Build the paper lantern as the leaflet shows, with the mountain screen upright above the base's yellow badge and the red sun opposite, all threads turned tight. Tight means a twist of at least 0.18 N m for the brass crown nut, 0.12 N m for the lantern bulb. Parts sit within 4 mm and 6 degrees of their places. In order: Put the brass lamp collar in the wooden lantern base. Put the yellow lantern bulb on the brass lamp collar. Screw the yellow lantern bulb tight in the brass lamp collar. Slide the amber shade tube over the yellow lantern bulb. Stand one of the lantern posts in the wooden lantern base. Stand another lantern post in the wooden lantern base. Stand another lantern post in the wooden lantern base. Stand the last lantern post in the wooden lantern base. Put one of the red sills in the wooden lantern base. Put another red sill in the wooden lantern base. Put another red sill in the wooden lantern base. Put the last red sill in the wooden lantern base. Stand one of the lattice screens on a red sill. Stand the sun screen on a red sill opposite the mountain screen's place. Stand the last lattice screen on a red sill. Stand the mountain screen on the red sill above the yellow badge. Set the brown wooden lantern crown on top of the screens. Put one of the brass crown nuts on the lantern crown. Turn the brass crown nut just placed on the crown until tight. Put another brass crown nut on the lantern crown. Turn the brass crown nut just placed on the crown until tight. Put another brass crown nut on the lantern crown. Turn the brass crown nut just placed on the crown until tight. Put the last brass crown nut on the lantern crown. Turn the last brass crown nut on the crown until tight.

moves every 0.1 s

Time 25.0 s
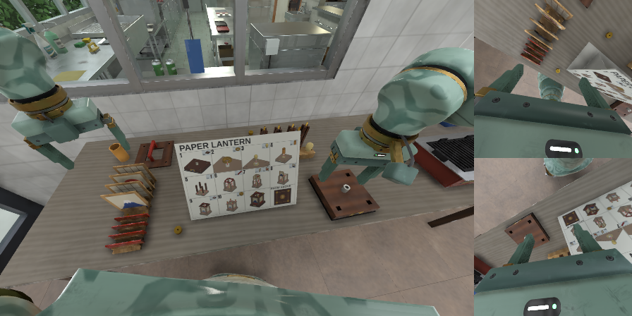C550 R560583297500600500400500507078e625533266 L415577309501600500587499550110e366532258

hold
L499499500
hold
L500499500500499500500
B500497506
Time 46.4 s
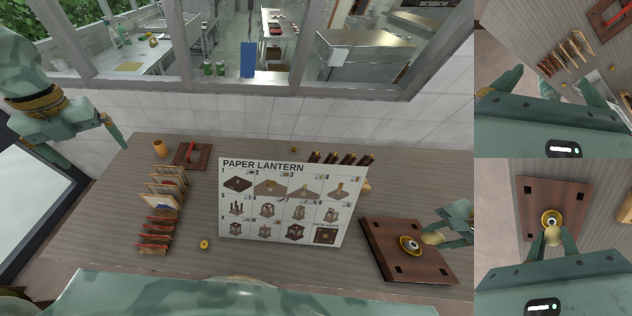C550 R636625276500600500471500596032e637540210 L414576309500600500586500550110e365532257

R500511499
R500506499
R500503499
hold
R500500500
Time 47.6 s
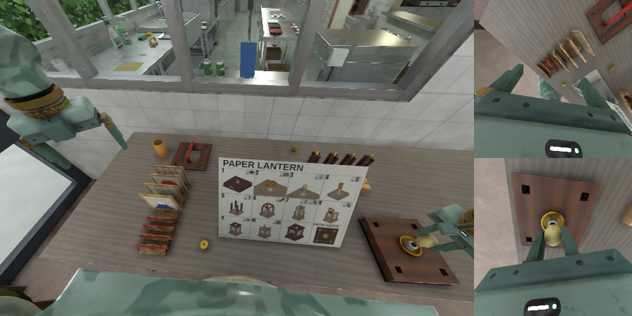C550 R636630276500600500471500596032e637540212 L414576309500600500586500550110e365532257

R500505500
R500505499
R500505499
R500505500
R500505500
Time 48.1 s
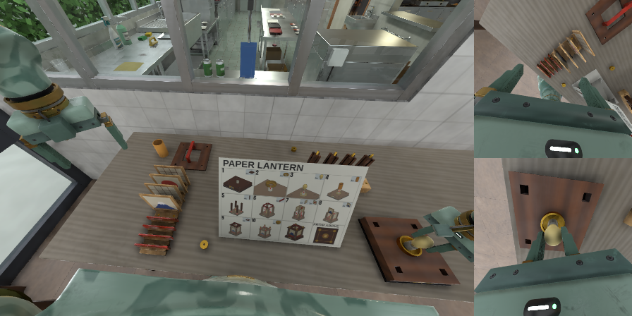C550 R636633276500600500471500596032e638541214 L414576309500600500586500550110e365532257

R500500500
hold
hold
hold
hold
hold
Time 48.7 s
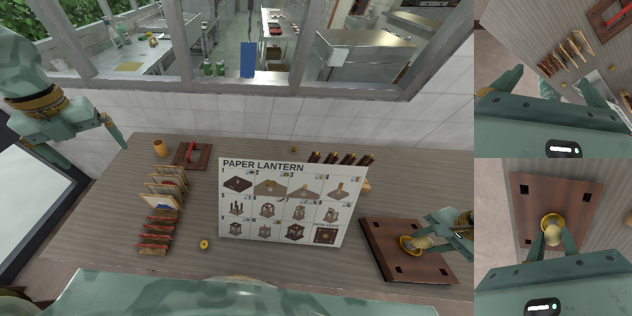C550 R636633276500600500471500596032e638541213 L414576309500600500586500550110e365532257

R500500500500521500500
R500500501500543500500
R500500501501551500500
R500500500501551500500
R500501500501551500500
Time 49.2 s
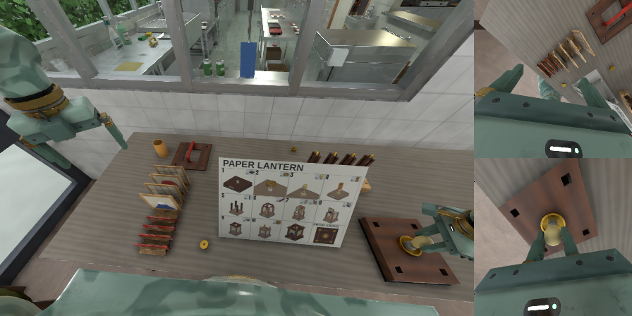C550 R636633276500600500540500592032e638541214 L414576309500600500586500550110e365532257

R500501500501550500500
R500501500501551500500
R500501500501551500500e500503498
R500501500501551500500
R500501500501551499500
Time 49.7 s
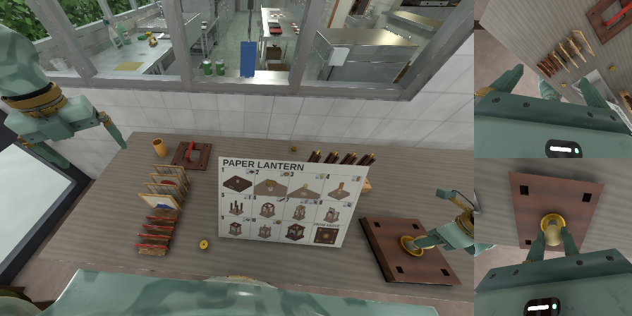C550 R636632276499600500598501519032e638541213 L414575309500600500586500550110e365532257

R500501500501551499500
R500501500501552499500
R500501500501551500500
R500501500501551500500
R500501500500551500500
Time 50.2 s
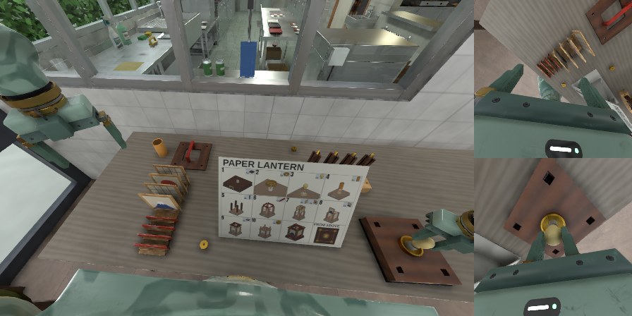C550 R636632276500600500571500429032e638540213 L414575309500600500586500550110e365532257

R500501500500551500500
R499501500501552500500
R499501500501551500500
R499501500501551500500
R499501500501551501500
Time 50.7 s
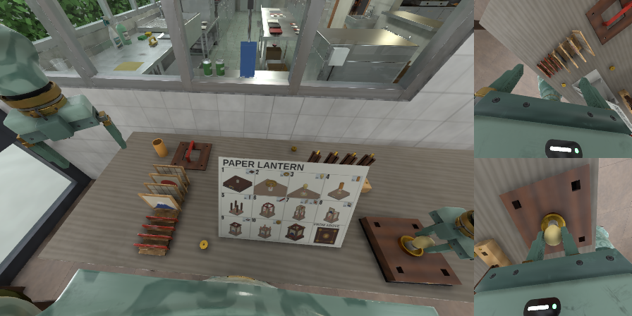C550 R636633275501600499482500402032e638540214 L414575309500600500586500550110e365532257

R499501500502551501500
R499501500502551500500
R499501500501552500500
R499501501501551500500
R499501501501551500500
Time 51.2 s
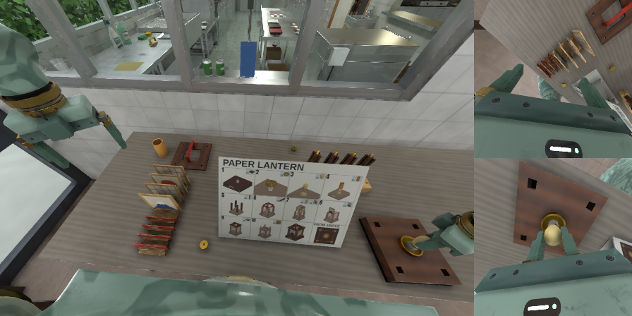C550 R636633275500600500408500460032e638540214 L414575309500600500586500550110e365532257

R500501501501547500500
R500501501501530500500
hold
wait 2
R500500500500500500500
hold
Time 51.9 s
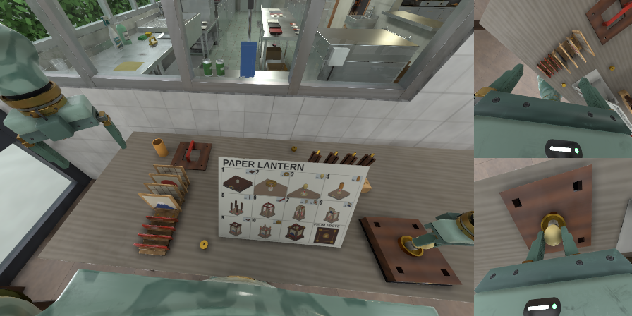C550 R636633275500600500400500505032e638540213 L414575309500600500586500550110e365532257

hold
hold
R500500501500478500513
R500500501500456500500
R500500501500448500500
R500500500500448500500
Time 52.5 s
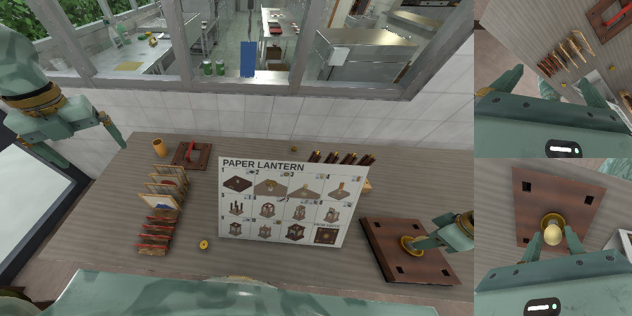C550 R636633275500600500411500455045e638540214 L414575309500600500586500550110e365532257

R500500500500448499500
R500500499500448499500
R500499500499448500500
R500499500499448500500
R500500500499448500500
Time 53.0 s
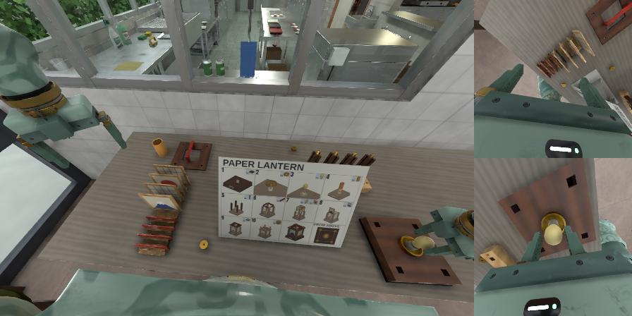C550 R636633275500600500489500401045e638539214 L414575309500600500586500550110e365532257

R500500500500448500500e501501498
R500499499500448500500
R500499500500448500500
R500500500499448500500
R500500500499448500500
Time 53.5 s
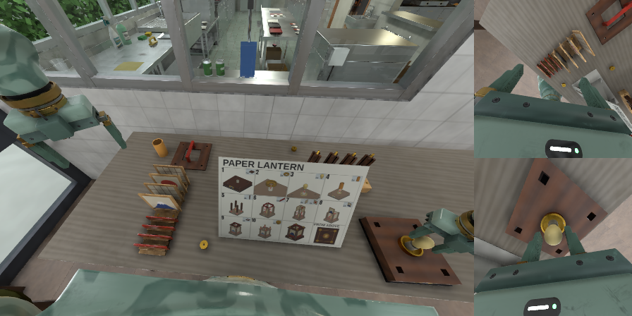C550 R636633276500600500570500429045e638539215 L414575309500600500586500550110e365532257

R500499500500449500500
R500499499500448500500
R500500499500448500500
R500500500499448500500
R500499500499448500500e501503499
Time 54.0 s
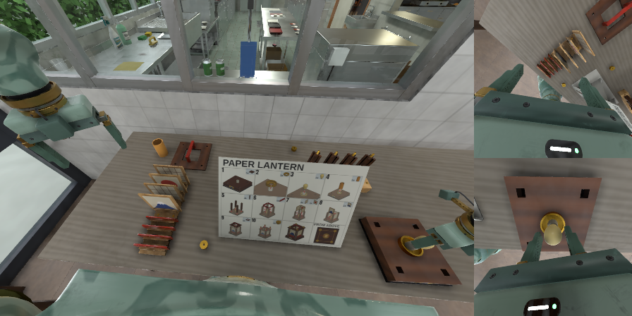C550 R636633275500600500596500529045e638538215 L414575309500600500586500550110e365532257

R500500500500449500500
R500500500500449500500
R500500499499448500500
R500499500499447500500
R500500500500448500500
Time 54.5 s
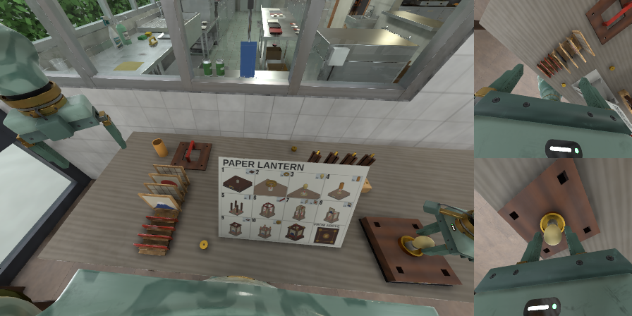C550 R636633275500600500529500596045e638538215 L414575309500600500586500550110e365532257

R499500500500448500500
R500499500499448500500
R500499500499448500500
R500500499499448500500
R500500499500448500500
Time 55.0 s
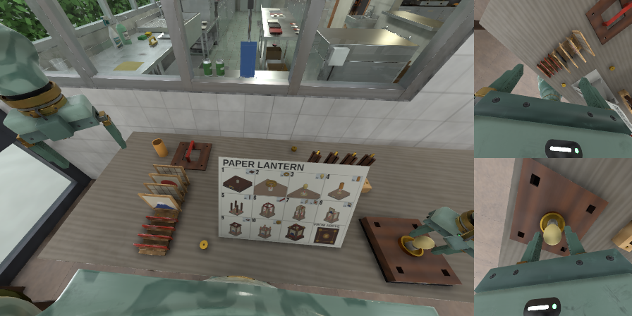C550 R636633275500600500435500576045e638537215 L414575309500600500586500550110e365532257

R500500500500452500500e501503499
R500500500500470500500
R500499500500490500500
hold
hold
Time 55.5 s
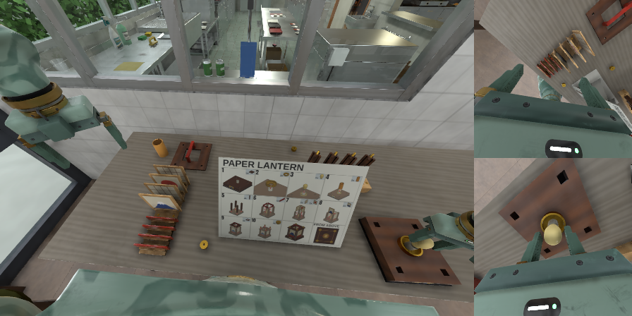C550 R636633275500600500408500540045e638538215 L414576309500600500586500550110e365532257

R500500500500500500482
hold
hold
hold
R500500500500504500500
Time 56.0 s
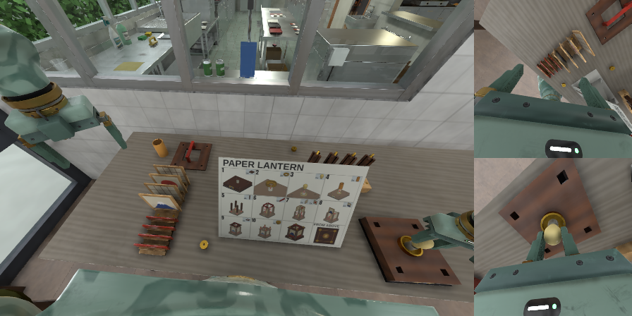C550 R636633276500600500408500540032e638538215 L414575309500600500586500550110e365532257

R500500500500522500494
R500500500500541500500
R500500500501549500500
R500500500501551500500
R500500500501551500500
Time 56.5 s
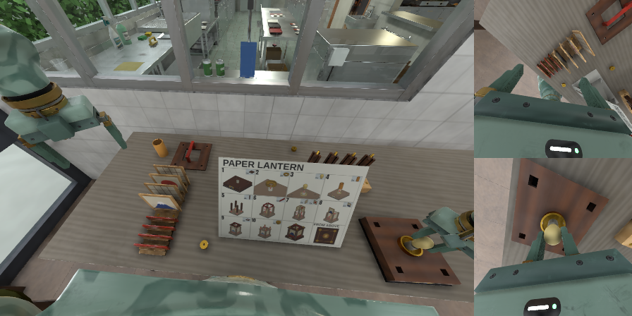C550 R636633276500600500448500585031e638538215 L414575309500600500586500550110e365532257

R499501500501551500500
R499501500501552500500
R499501500501551500500
R500501500501551500500
R500501500502552500500
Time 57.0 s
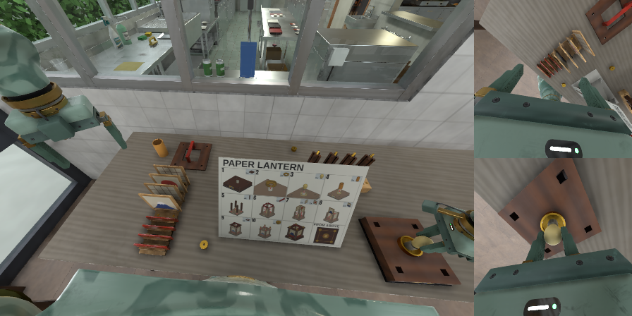C550 R636633275500600499541501591031e638539216 L414575309500600500586500550110e365532257

R500501500502552500500e501504497
R500501501501551500500
R500501501501551499500
R500501501501551499500
R500501501501552499500
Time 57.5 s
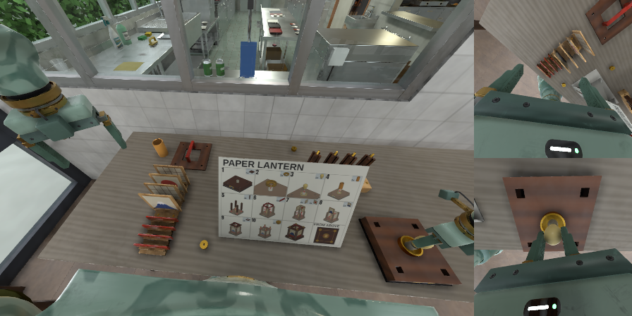C550 R636633275499600499600501507031e638539215 L414575309500600500586500550110e365532257

R500501500501552499500
R500501500501551499500
R500501500501551499500
R500501501501552500500
R500501501501551500500
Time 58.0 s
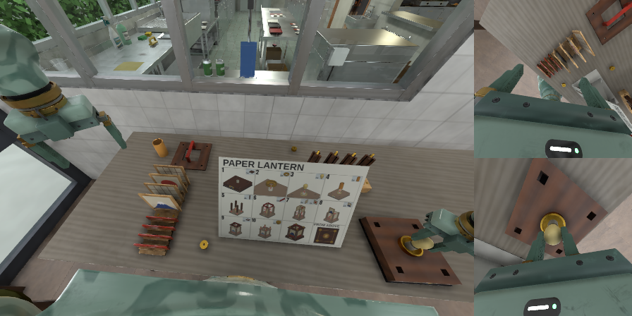C550 R636633275500600500569500428031e638539215 L414575309500600500586500550110e365532257

R500501501500551500500
R500501500501551500500
R500501500501552500500e500503498
R500501500501551500500
R500501500501551500500
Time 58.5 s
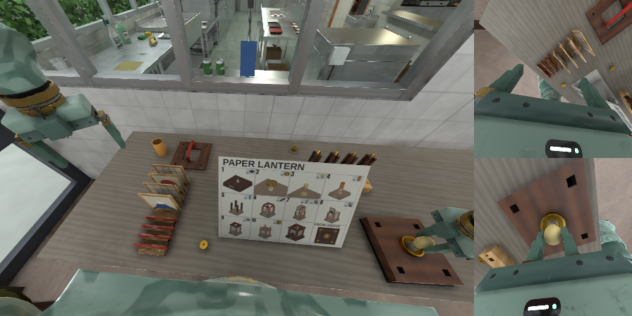C550 R636632275500600500470500405031e638539214 L414574309500600500586500550110e366532257

R500501500501552500500
R500501500501551500500
R500501500501551500500
R500501500501552499500
R500501500501548499500
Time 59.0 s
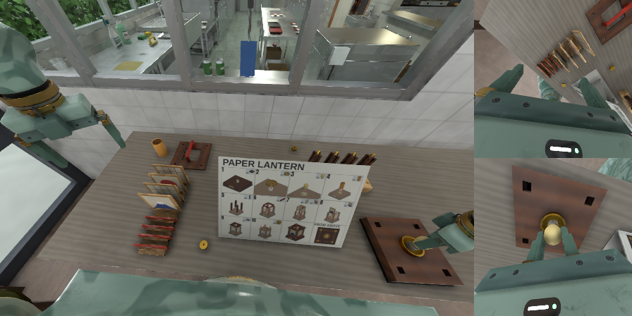C550 R636633275500600499404499472031e638539214 L414574309500600500586500550110e365532257

R500501500501530499500
hold
hold
hold
R500500500500500500500
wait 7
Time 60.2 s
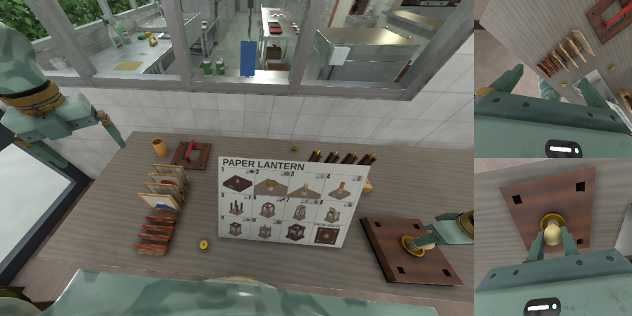C550 R636633275500600500400500498031e638539214 L414574309500600500586500550110e365532257

R500500500500477500513
R500500500500455500500
R500500500500448500500
R500500500500447499500
R500500499500447499500
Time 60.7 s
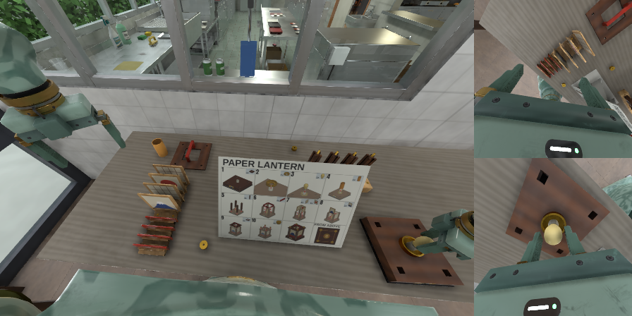C550 R636633275500600501434501424044e638538214 L414574309500600500586500550110e365532257

R500499499499447500500
R500499500499447500500
R500500500499447500500
R500500500500447500500
R500500500500447500500
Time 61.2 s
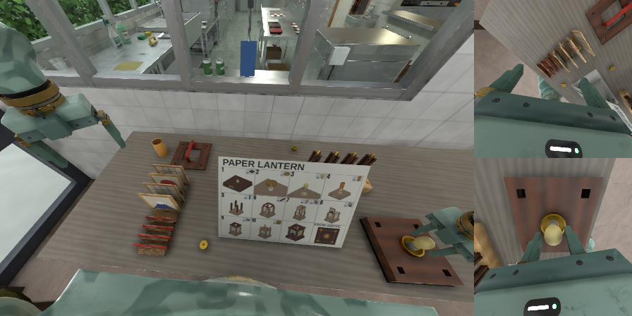C550 R636633275500600500528500404044e638537215 L414574309500600500586500550110e365532257

R500499500499447500500e501503498
R500499500499448500500
R500499500500447500500
R500500499500446500500
R500500500500447500500
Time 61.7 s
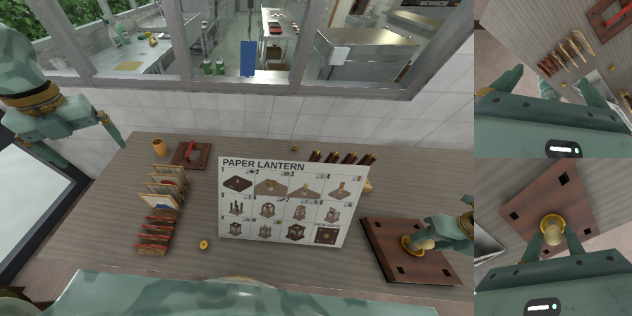C550 R636633275500600500593500463044e638538215 L414574309500600500586500550110e365532257

R500500500499447500500
R500500499499447500500
R500499500500447500500
R499499499500447500500
R500499500500447500500
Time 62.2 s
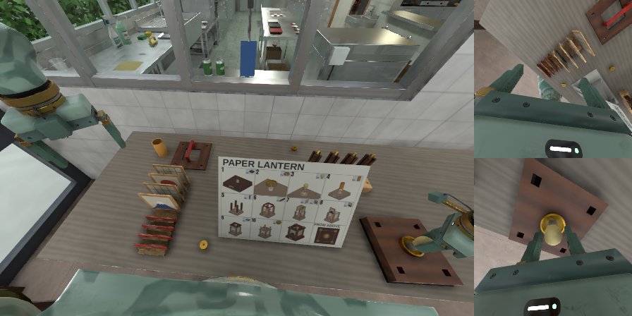C550 R636633275500600500575500566044e638537215 L414574309500600500586500550110e365532257

R500500500499447500500
R500500500499447500500
R500500500500447500500
R500500500500447500500
R500500499499447500500e500501499
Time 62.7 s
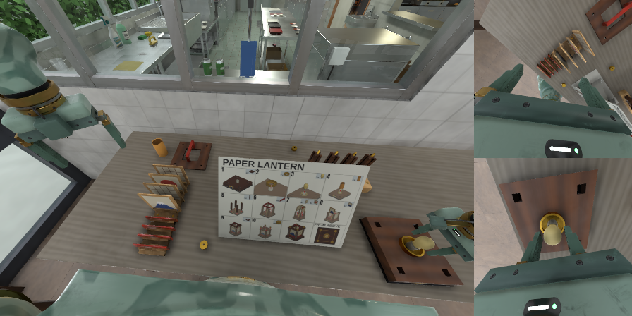C550 R636633275500600500484500599044e638536216 L414574309500600500586500550110e365532257

R500500499499447500500
R500499500499447500500
R500499500500451500500
R500500500500470500500
R500500500500489500500
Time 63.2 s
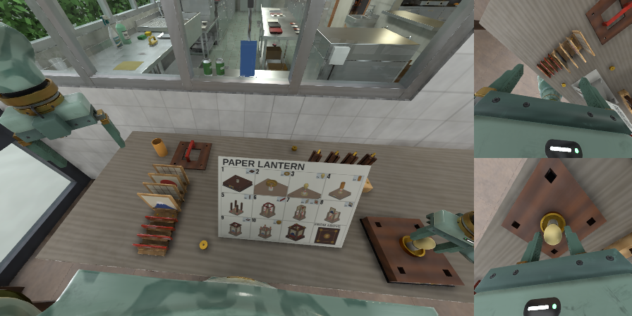C550 R636632275500600500419500559044e638536216 L414574309500600500586500550110e365532257

hold
hold
R500499499500501500482
hold
hold
hold
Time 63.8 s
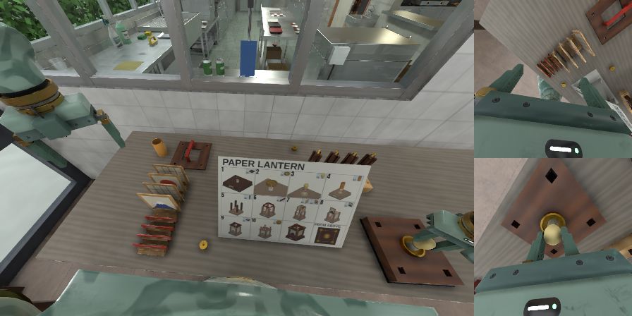C550 R636632275500600500419500559032e638536216 L414574309500600500586500550110e365532257

R499500500500504500494
R499500500500522500500
R499500500500542500500
R499500500500552500500
R499500500501553500500
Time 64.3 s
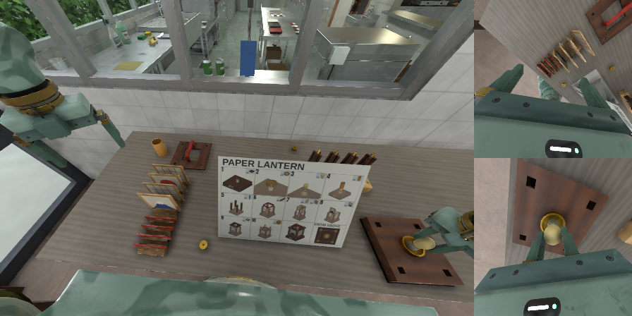C550 R636632275500600500461500592032e638536216 L414574309500600500586500550110e365532257

R499501500501553500500e501505498
R499501500501553500500
R499501500501553500500
R499501500501553500500
R499501500502553500500
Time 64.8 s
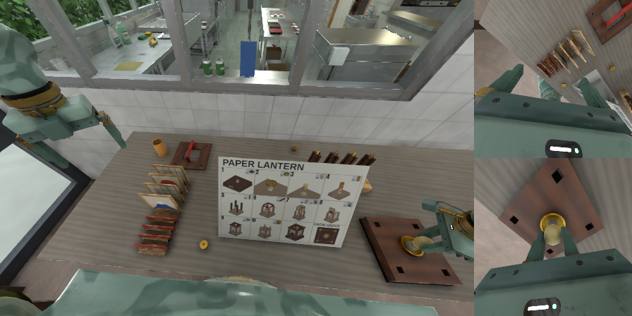C550 R636633275500600499557501582032e638538216 L414575309500600500586500550110e365532257

R499501501502553500500
R500501501501554500500
R500501501501553500500
R500501501501553499500
R500501501501554499500
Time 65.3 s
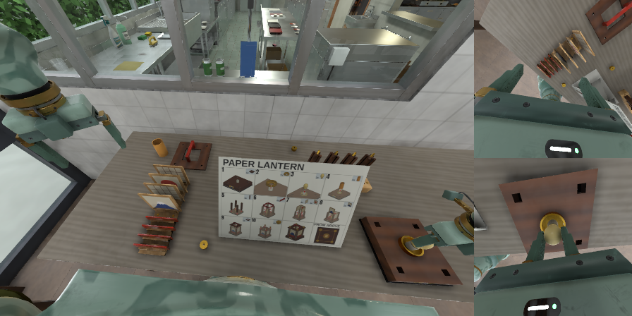C550 R636633275500600499600500495032e638538216 L414575309500600500586500550110e365532257

R500501501501553499500
R500501501501553499500
R500501501501553499500
R500501501501553499500e501505498
R500501500501553500500
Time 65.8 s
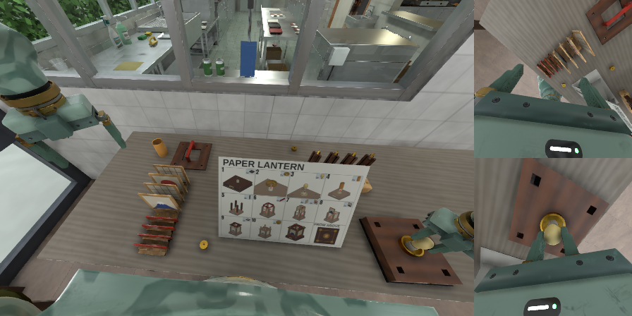C550 R636633275500600500558500418032e638538215 L414575309500600500586500550110e365532257

R500501500501551500500
R500501500501542500500
R500501501501532500500
R500501500501526500500
R500501500501525500500
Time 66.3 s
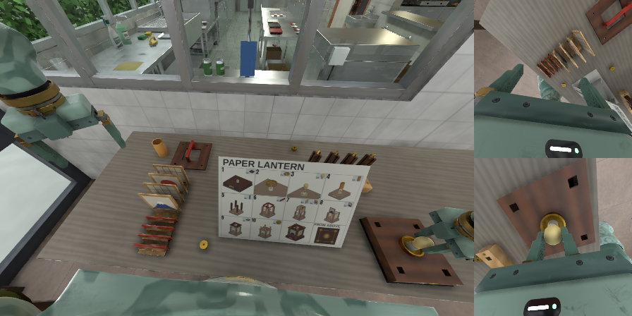C550 R636633275500600500478500402032e638539215 L414574309500600500586500550110e365532257

R500501500501525500500
R500501500501525500500
R500501500501526500500
R500501500501524500500
R500501500501514500500
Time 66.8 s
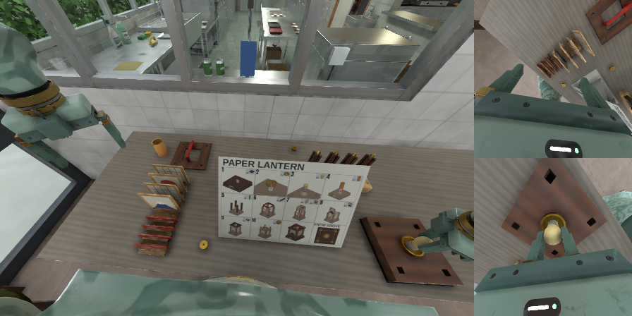C550 R636633275500600499436499423032e638539215 L414574309500600500586500550110e365532257

R500500500501505500500
hold
hold
R500500500500500499537
hold
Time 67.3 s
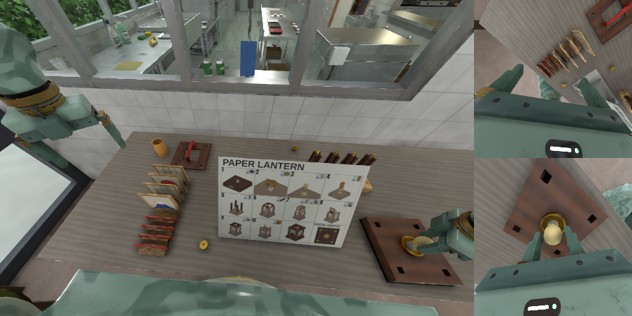C550 R636633275500600499433500426058e638539215 L414574309500600500586500550110e365532257

hold
hold
R500494499
R500484500
R500472500
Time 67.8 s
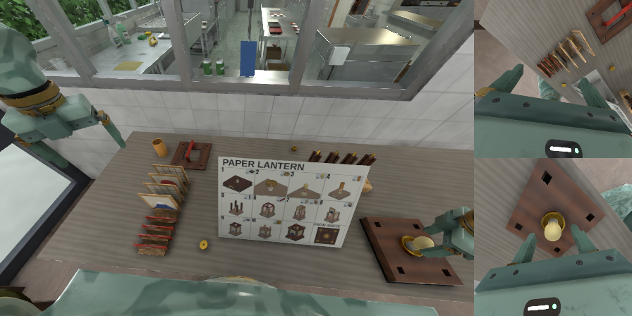C550 R636630275500600500433500426069e637538214 L414574309500600500586500550110e365532257

R500461500
R500455500500501501500
R500452500e496492484
R500450500
R500450500
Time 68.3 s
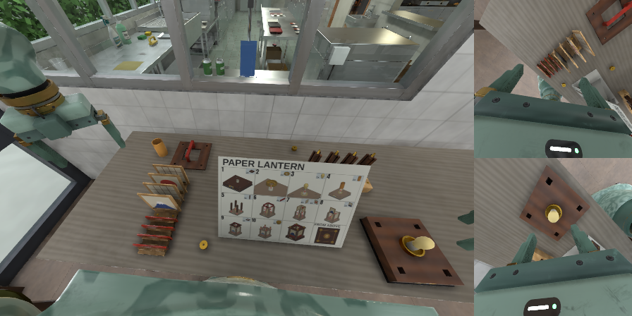C550 R636603275500600500432500426069e636532205 L414574309500600500586500550110e365532257

R500451500
R500453500
R499458500
R499467501
R500479501
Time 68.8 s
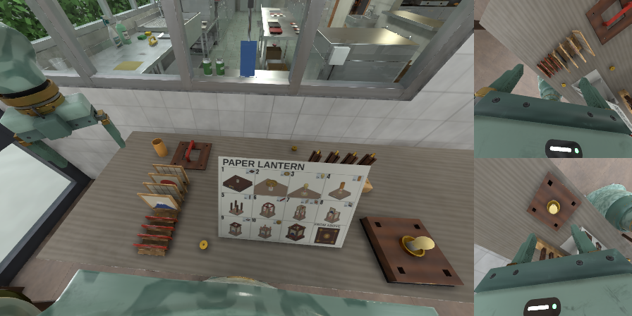C550 R636581275500600500432500426069e634528203 L414574309500600500586500550110e365532257

R500491500
hold
hold
B500500501
B500503507
B500508519
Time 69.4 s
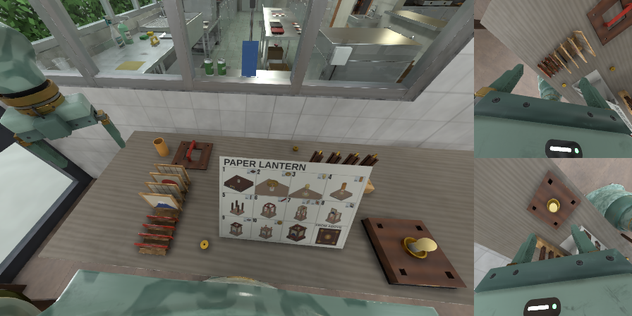C550 R636580275500600500432499426069e634527202 L414574309500600500586500550110e365532258

B500513532
B500518544
B500523555
B500526564
B500529570
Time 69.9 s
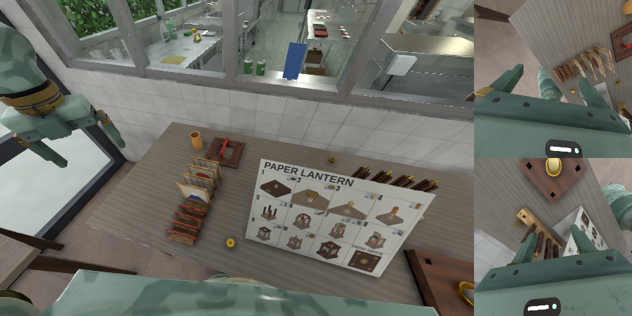C550 R636580275500600500432500426069e635527199 L414574309500600500586500550110e368532260

B500531574
B500531574
B499529572
B499528568
B500525561
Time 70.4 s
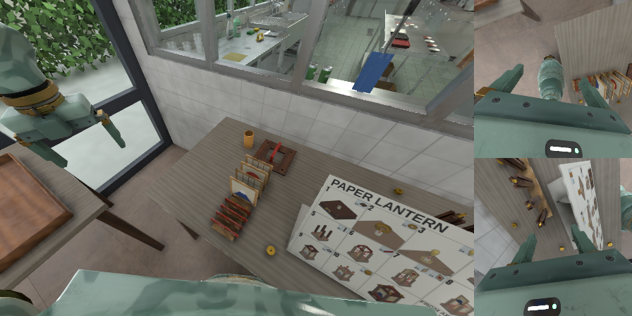C550 R636580275500600500432500426069e636527200 L414574309500600500586500550110e368532260

B500522553
B500517541
B500512529
B500506515
B501503508
